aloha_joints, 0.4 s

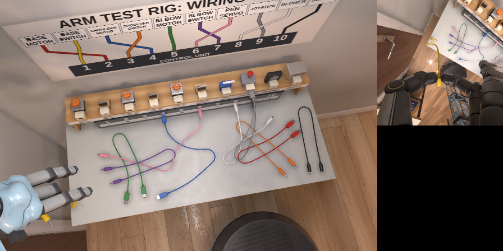R joints -88 49 -52 80 35 70 101, 474 638 458, 3 -5 -100, 38 -92 6, 5, tips 0 -17 159, 30 98 175, 0 11 159, -30 98 176. Torso joints 765. Base. Camera 362 338 1157, 28 -8 -96, -27 -96 0
[-1.540, 0.850, -0.905, 1.405, 0.619, 1.222, 1.770, 0.03, 0.000, -0.017, 0.159, 0.030, 0.098, 0.175, 0.000, 0.011, 0.159, -0.030, 0.098, 0.176, 0.765, 0.000, 0.000, 0.000]

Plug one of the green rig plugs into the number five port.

[-1.543, 0.834, -0.909, 1.425, 0.612, 1.218, 1.761, 0.00, 0.000, -0.003, 0.150, 0.030, 0.098, 0.176, 0.000, -0.009, 0.146, -0.030, 0.098, 0.175, 0.765, 0.000, 0.000, 0.000]
